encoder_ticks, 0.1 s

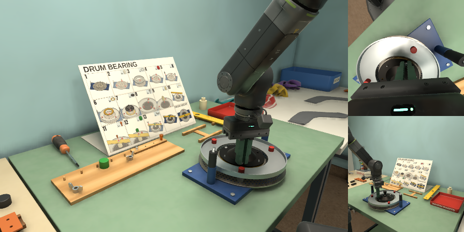R joints 39 30 113 0 38 22, 292 -272 903, 0 0 -100, 87 49 0, 7. Torso joints 464. Base. Camera 320 348 1239, 24 -91 -34, -96 -27 2
2490,2388,3328,2043,2476,2301,7,464,0,0,2048

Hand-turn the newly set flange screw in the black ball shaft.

2491,2389,3327,2046,2478,2628,0,464,0,0,2048
